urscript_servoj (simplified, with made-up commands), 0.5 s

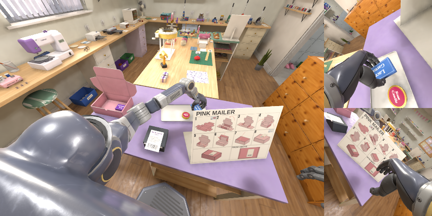R joints 102 73 -76 107 111 -74 -47, 378 -341 1011, 12 13 -98, 65 73 18, 60, tips 15 9 125, 21 84 126, 4 84 125, -13 85 121, -28 87 109. L joints 19 59 -52 53 59 -63 -28, 658 98 866, 0 0 -100, -71 71 0, 50, tips 15 -13 124, 21 -77 125, 4 -78 125, -13 -78 122, -28 -74 109. Torso joints 571. Base. Head 32 48. Camera 101 40 1430, 56 36 -75, 53 -85 0
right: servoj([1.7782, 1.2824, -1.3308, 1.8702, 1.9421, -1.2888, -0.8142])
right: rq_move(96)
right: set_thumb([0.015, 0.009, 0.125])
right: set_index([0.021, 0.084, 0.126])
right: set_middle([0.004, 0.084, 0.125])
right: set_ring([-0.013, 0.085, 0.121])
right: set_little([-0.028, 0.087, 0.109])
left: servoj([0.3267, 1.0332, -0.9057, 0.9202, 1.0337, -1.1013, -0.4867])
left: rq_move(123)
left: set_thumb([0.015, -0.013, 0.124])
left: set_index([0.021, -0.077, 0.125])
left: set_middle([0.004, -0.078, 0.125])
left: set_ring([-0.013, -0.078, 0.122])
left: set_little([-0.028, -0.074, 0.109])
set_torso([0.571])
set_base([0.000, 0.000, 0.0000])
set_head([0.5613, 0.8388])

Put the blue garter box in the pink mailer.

right: servoj([1.7763, 1.2837, -1.3299, 1.8683, 1.9429, -1.2891, -0.8135])
right: set_little([-0.028, 0.086, 0.109])
left: servoj([0.6043, 0.9660, -0.9312, 1.3253, 0.9089, -1.2783, -0.2055])
left: rq_move(162)
left: set_thumb([0.016, -0.026, 0.123])
left: set_index([0.021, -0.071, 0.125])
left: set_middle([0.004, -0.074, 0.124])
left: set_ring([-0.013, -0.076, 0.121])
set_head([0.5594, 0.8392])
